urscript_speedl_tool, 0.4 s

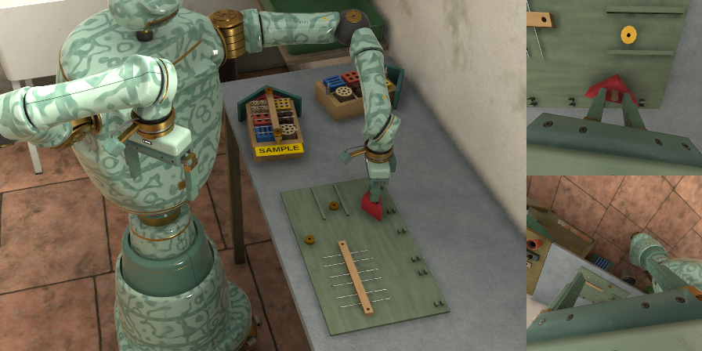R -189 806 885, 0 100 1, -87 -1 49, 110. L 256 1196 1263, 0 100 0, -1 0 100, 29. Base. Camera 1262, -1 67 74, 100 2 0

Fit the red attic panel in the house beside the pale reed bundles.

speedl(in_tool([0.000, 0.000, 0.000, 0.00, 0.00, 0.00]), a=5) # right
rq_move(0) # right
speedl(in_tool([-0.001, 0.000, 0.002, 0.00, 0.00, 0.00]), a=5) # left
rq_move(239) # left
set_base([0.000, 0.000, 0.000])
